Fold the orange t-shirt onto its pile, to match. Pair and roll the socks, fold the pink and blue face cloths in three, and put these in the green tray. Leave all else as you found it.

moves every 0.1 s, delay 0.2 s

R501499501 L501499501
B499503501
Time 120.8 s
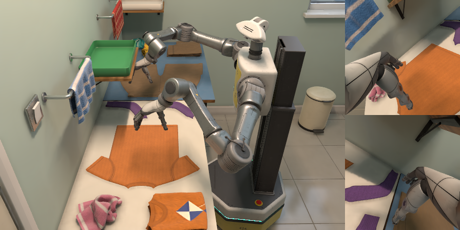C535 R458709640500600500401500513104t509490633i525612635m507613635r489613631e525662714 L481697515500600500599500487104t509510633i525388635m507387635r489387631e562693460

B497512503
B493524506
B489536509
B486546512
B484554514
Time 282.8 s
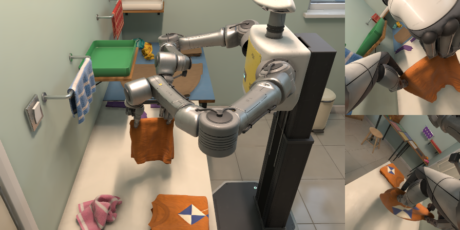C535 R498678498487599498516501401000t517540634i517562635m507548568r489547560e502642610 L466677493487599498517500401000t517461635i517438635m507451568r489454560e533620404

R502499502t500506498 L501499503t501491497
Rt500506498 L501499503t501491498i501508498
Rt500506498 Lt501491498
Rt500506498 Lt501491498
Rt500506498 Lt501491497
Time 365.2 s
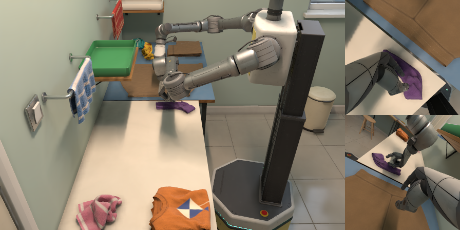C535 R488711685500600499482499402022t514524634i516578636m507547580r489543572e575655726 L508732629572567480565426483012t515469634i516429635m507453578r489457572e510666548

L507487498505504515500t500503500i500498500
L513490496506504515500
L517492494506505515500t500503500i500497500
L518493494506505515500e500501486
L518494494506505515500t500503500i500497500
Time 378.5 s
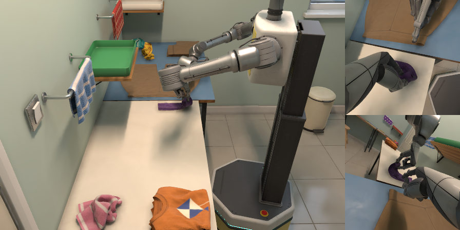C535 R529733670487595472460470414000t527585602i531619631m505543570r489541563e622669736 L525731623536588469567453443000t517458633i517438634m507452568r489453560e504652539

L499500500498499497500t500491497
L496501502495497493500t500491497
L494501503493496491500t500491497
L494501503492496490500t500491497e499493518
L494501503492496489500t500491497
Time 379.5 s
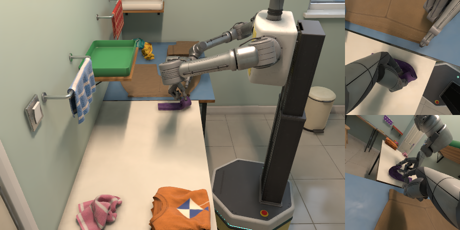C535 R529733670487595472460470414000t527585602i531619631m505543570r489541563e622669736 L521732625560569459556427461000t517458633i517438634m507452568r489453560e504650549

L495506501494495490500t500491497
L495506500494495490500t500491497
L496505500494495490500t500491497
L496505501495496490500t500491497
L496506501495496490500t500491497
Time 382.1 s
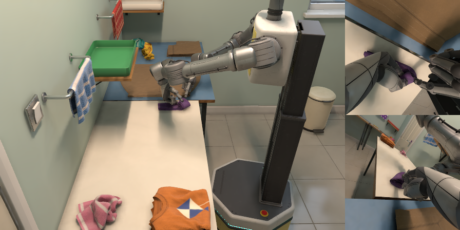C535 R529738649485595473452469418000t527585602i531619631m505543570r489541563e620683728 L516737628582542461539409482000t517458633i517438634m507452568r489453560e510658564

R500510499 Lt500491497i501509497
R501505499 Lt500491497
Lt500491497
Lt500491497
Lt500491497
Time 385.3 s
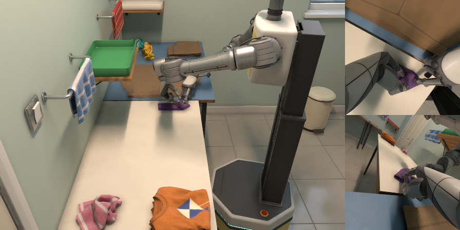C535 R528746648485595473452469418000t527585602i531619631m505543570r489541563e619686725 L512734630572561466555421474011t515468634i517430635m507453577r489457571e506652557

Ri501500500 L500489499506502511500m500500502
L501490499506502511500
L503492497506502512500t500501500i499499500
L507493496507502513500t500501500
L509495495508502514500t500501500
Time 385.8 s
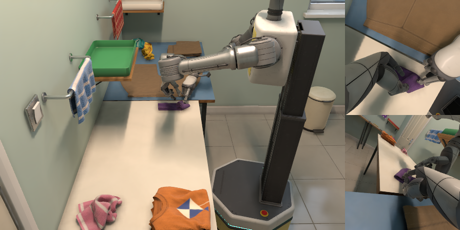C535 R528746648485595473452469418000t527585602i531619631m505543570r489541563e619686725 L510729631555578471569437463014t515471634i517428635m507453580r489457571e503646550

L510496494508502513500t500502500i500499500
L510496494508502513500e500503485
L510496494508502513500i500499500e501505487
L510496495508503513500i500499500e502508487
L510496495508503513500t500501500i500498500e503512487
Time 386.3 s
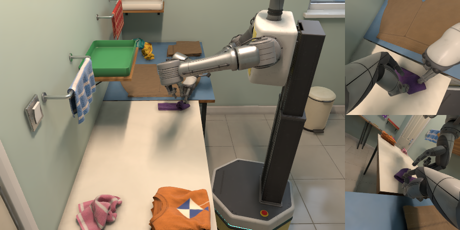C535 R528746648485595473452469418000t527585602i531619631m505543570r489541563e619686725 L513727629533592481580462453016t515472634i516427635m507453580r489457571e502646541

L510497494508502513500i500499500e503512487
L510498494508502513500
R501499499 L509501493508502513500
L509504493508502512500
L509506493508502512500
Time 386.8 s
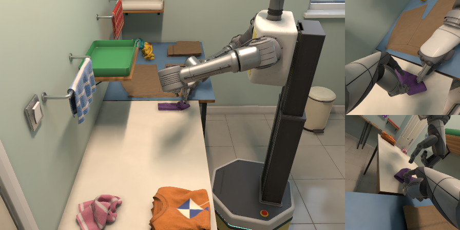C535 R528746648485595473452469418000t527585602i531619631m505543570r489541563e619686725 L517726627509599495583489446018t515473634i517425636m507453580r489457571e504652534

L509506493508502512500
L509506493508502512500e509520490
L509506493508502512500e509519490
L509507493508503512500e510519490
L508507493509503512500e511519489
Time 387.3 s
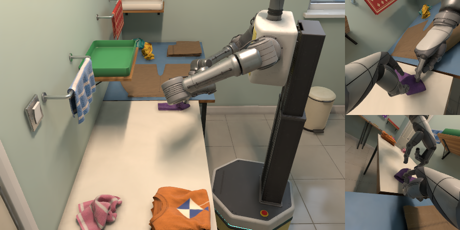C535 R528746648485595473452469418000t527585602i531619631m505543570r489541563e620686725 L521728625488599510581516443018t515473634i517426636m507453580r489457571e508663528

L508507493509502512500e511518492
L508507494507502511500
L505505496504501507500
hold
L500500499
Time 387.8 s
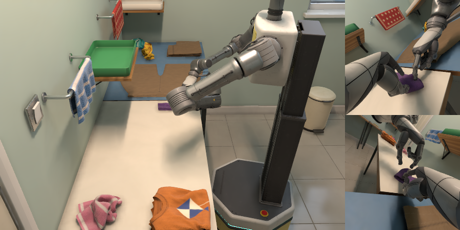C535 R528746648485595473452469418000t527585602i531619631m505543570r489541563e619686725 L524731623468591525572541444018t515473634i517426636m507453580r489457571e513672524

hold
L500500500t500501500i500499500
L499505501498500497500
L497511502496500495500
L496513503496500495500
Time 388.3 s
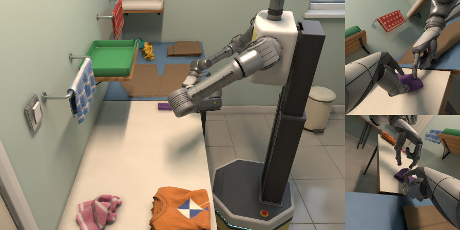C535 R528746648485595473452469418000t527585602i531619631m505543570r489541563e619686725 L524732623467591526571542444019t515474634i517425636m507453580r489457571e514673524

R501499499500501501500 L496513503496500495500e497497505
R501499499 L498515502e499500504
L500514500e502504502
L502508499
hold
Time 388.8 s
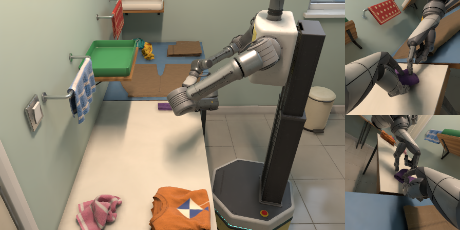C535 R528746648484595473452469418000t527585602i531619631m505543570r489541563e620687725 L523740624474594520574533442019t514474634i517425636m507453580r489457571e514673526

Lt500501500
Lt500502500i500499500
Lt500499500i500501500
R501497501501499500500 L500501500501500501500t500495499i500506499m500500499r500500499
R502494502 L499501500502500502500t501491498i501510498m500500496r500500497
R502493502 L499501500503500503500t501489498i501512497
R502493502 L499500500503500504500t500490498i501510497m500500497r500500497
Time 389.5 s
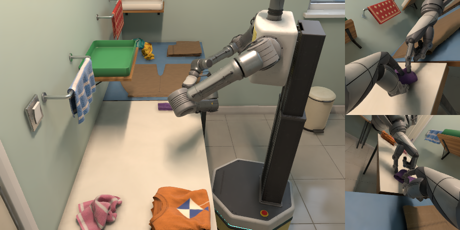C535 R528746648484595474452469418000t527585602i531619631m505543570r489541563e620686725 L523741624473594521574534442014t515470633i517427635m507453580r489457571e515675526

R502493502 L500500500503500503500t500493498i501507498m500500497r500500497
R502493502 L500500500502500503500t500495499i501506499m500500497r500500497
R502494502 L499501500502500503500t499496499m500500497r500500497
R502494502 L499501500503501503500t499495499m500500497r500499497
R503494503500499500500 L500500499503501504500t500494499i500506499m500500497r500499497
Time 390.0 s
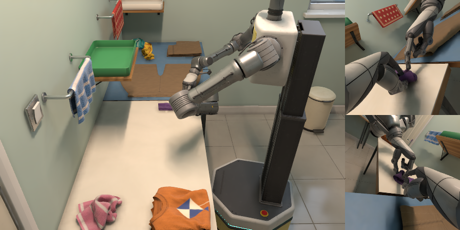C535 R529743650484595474452469418000t527585602i531619631m505543570r489541563e621684727 L522742625468591525572541444001t517462632i518436633m507453574r489457565e516677525

R503494505 L500500499503500504500t500494499m500500497
R502494506500499500500 L500500500503500504500t500494499i501507498m500500497r500499498
R502494505500499500500 L499500500503500504500t500493498i501508497m500499497e502503502
R502494505 L500500500504500504500t500493498r500499499
R502495505500499500500 L500500500504500504500t500493498i501508498r500498499
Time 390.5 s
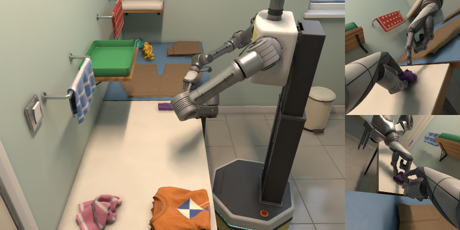C535 R530740652485595473454469417000t527585602i531619631m505543570r489541563e621681730 L521742625462587530568549446000t517461633i518436634m507453569r489455562e518679525

R502495505 L500500500503500504500t500493498
R502494505500499500500 L500500500503500504500t500493498
R502494505 L500500500504500505500t500492498i501509497
R502495505500498500500 L500500499503500504500t500492498
R501496505 L500499499502500502500t500492498
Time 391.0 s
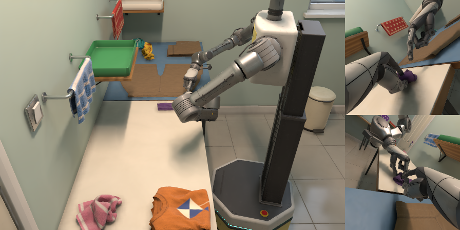C535 R531737656485595473455469416000t527585602i531619631m505543570r489541563e622677732 L520742626456582535565557449000t517460632i517436634m507452568r489453560e519681525

R500496506500497499500 Lt500492498e498498503
R499497507500497499500 Lt500492498
R498497507501497500500 Lt500492498
R498496507501497500500 Lt500492497i501510497
R499496506500497500500 Lt500492497
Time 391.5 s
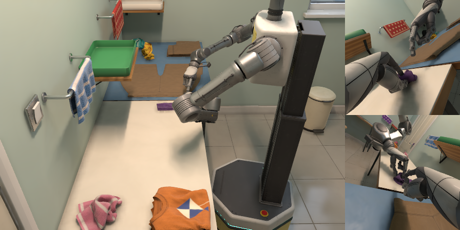C535 R531736659487595472458469415000t527585602i531619631m505543570r489541563e621673734 L520742626453580538563560450000t517460633i517436634m507452568r489453560e519682525

R499497506500497500500 Lt500492497
R499497506500497500500 Lt500492498i502510497
R499497507500497500500 Lt500492498
R499497506500498500500 Lt500492498
R499497503 Lt500491497i501511496
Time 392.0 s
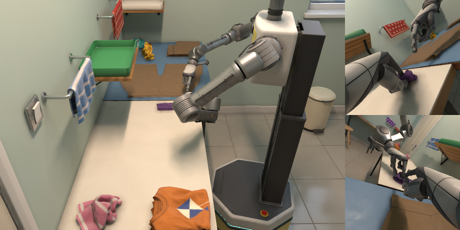C535 R530734663488595472463469412000t527585602i531619631m505543570r489541563e619671735 L520742626453580538563560450000t517460633i517436635m507452567r489453560e519682525

R500498500 Lt500491497
Lt500491497
Lt501491497
Lt501491497i502511497
Lt501491497
Lt501491497
Lt501491497
L501499499499499499500t501490497i502512496
L503495500497498496500t501490497
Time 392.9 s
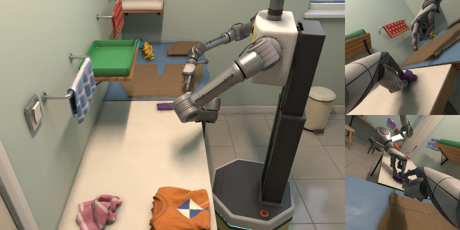C535 R529734665488595472464469412000t527585602i531619631m505543570r489541563e619670736 L520741626453580538563560450000t517460633i517437635m507452567r489453560e519682525

L505492500495498494500t500490497
L505490500495498493500t500490497i501512496
L504490500495497493500t500490497
L505490500494497493500t500490497
L505490501494497493500t501489497e494492507
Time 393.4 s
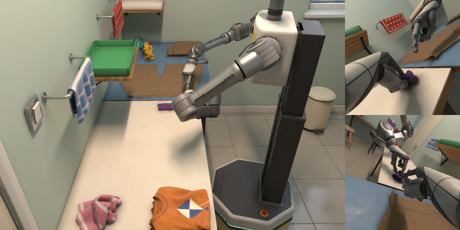C535 R529734665488595472464469412000t527585602i531619631m505543570r489541563e619670736 L522739626460586530570550449000t517460633i517437635m507452567r489453560e519681525

L504491500494496491500t501489496e494492507
L503491500494496490500t501489496e495493506
L502491500494495490500t501489496e495494506
L503491500494495490500t501489496e495494507
L504492499494495490500t501489497e496494507
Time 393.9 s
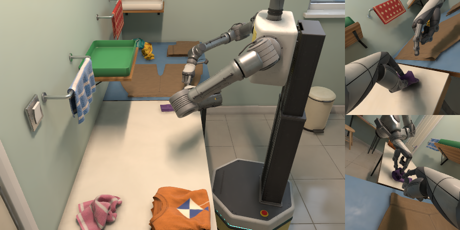C535 R529734665488595472464469412000t527585602i531619631m505543570r489541563e619670736 L524735626473595518580533449000t517460634i517437635m507452567r489453560e516678528

L503492500494495490500t501489497e496494508
L502492500494495490500t501489496e495494508
L502492500494496490500t501489496e495494507
L499493500495495490500t501488496e496493505
L496495500496494489500t501489496
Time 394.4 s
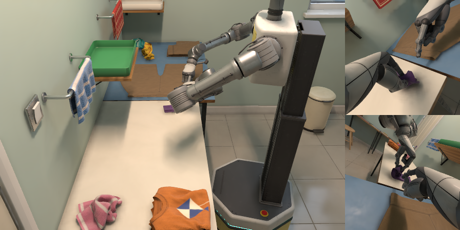C535 R529734665488595472464469412000t527585602i531619631m505543570r489541563e619670736 L526731626490599506588511454000t517460634i517438635m507452567r489453560e514675532

L495496499496494489500t501489496
L495496499496495489500t501489496
L495496500496495489500t501489496
L495496500496494489500t501489496i502511496
L495496500496494489500t501489496
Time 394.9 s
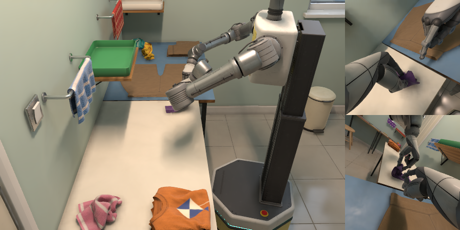C535 R529734665488595472464469412000t527585602i531619631m505543570r489541563e619670735 L525729626510599497592490463000t517460634i517438635m507452567r489453560e513672534

L495496499496495489500t501488496
L495497499496495489500t501488497e495492505
L494497499496494489500t501488497
L493498499497494489500t501488496
L492500499498495489500t501488496
